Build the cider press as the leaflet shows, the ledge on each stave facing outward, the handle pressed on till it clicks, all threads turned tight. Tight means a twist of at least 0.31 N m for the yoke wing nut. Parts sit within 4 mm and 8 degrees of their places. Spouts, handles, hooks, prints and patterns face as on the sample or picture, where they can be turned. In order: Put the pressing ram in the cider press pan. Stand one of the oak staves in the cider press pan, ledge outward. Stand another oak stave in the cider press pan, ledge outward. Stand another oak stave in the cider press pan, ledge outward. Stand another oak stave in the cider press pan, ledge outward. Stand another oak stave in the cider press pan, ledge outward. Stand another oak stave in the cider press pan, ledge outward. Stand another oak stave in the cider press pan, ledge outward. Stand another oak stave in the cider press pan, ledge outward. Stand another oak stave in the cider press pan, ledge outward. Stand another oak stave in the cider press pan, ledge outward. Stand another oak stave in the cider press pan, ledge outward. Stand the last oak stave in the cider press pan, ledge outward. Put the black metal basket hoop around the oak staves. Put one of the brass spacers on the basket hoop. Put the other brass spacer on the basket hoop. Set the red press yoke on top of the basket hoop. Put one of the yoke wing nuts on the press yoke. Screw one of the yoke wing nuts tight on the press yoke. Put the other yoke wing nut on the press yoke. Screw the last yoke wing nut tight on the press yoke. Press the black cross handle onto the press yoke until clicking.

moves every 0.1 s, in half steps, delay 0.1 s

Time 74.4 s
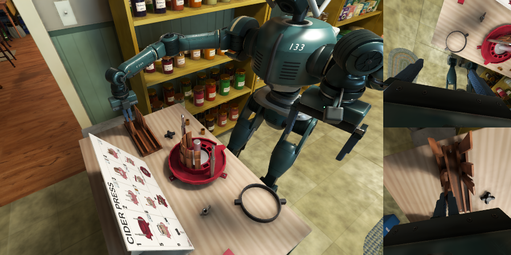C542 R424644426500600499585500553007e475579481 L572592329500600500433500574110e643560322

R513388493500494500500
R534384485503486499500
R559392473503478499500
R583414462501468498500
R602434457500460500500
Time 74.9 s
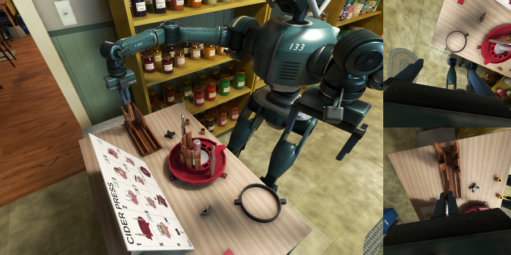C542 R431619423500600500580500561007e475569483 L572592329500600500433500574110e643560322

R611448454501458498500
R614452452499458497500
R613456451499456497500
R613456451501456498500e505472471
R616454448501456498500e507466458
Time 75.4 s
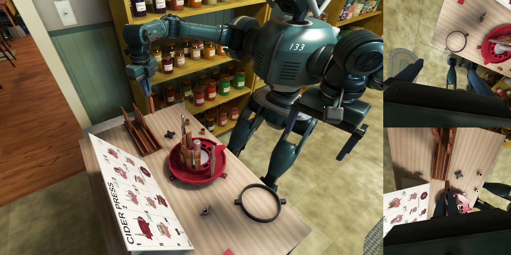C542 R459604411500600500552500586007e476563482 L572592329500600500433500574110e643560322

R616454448500456500500
R613456451498456499500
R608466455501458498500
R599486459501462498500
R579520466498470499500
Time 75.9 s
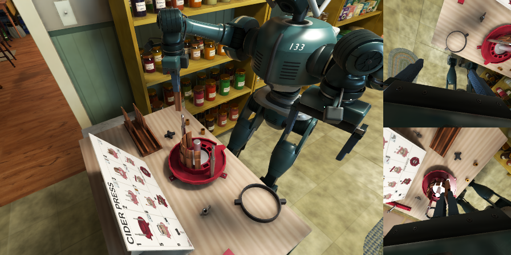C542 R489592398499600501514500599007e479556470 L572592329500600500433500574110e643560322

R552558477498480499500
R530592487501488498500
R512616495e490546497
R504624500
R502616501
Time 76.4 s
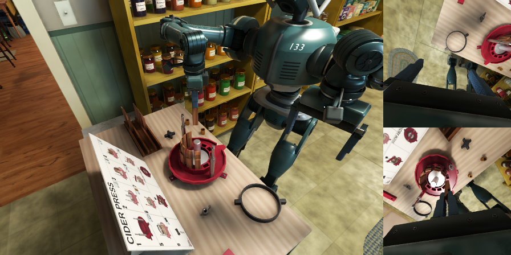C542 R501609393500600501497499600006e479562463 L572592329500600500433500574110e643560322

R500592500
R500568500
R500538500
R500516500
hold
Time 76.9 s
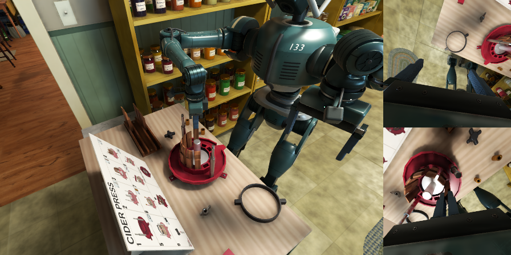C542 R502632393500600501497499600006e477573463 L572592329500600500433500574110e643560322

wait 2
R500504500
R500508500
R499512502
R499512502
R500512500
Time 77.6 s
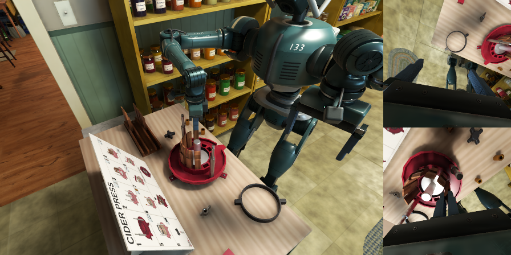C542 R502633393500600501497499600006e477573463 L572592329500600500433500574110e643560322

R500512500
R500512500
R500512500
R500512500
R500512500
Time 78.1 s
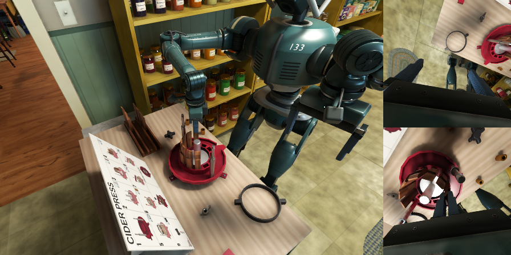C542 R501636393500600501497499600006e477575463 L572592329500600500433500574110e643560322

R500510500
R500510500
R500512500
R500514500
R500512500
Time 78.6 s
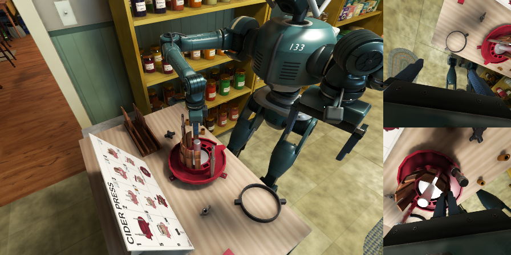C542 R501639393500600501497499600006e477577462 L572592329500600500433500574110e643560322

R500508500
hold
hold
R500500500
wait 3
R500500500500500500519
hold
